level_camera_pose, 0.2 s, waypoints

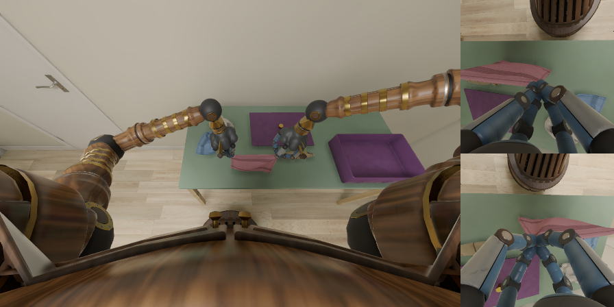R 249 700 363, -26 96 -13, -71 -10 70, 2, tips 0 -12 175, 10 -2 173, -2 9 173, -11 -1 174. L 1 694 365, 26 96 -13, -70 9 -70, 0, tips 0 10 183, 7 -2 182, -6 -5 181, -13 6 181. Base. Head 0 62. Camera 1785, 0 89 46, 100 0 0
R562675341474596487429490570002t500500500i500500500m500500500r500500500 L500673341526596487430509430000t500500500i500500500m500500500r500500500 B500500500 E500500

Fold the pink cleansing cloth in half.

R563677341474595485428492569000t500511492i483502489m502484489r518501487 L501676342526596485430508429000t500471482i462502475m506537476r536494475 E501500
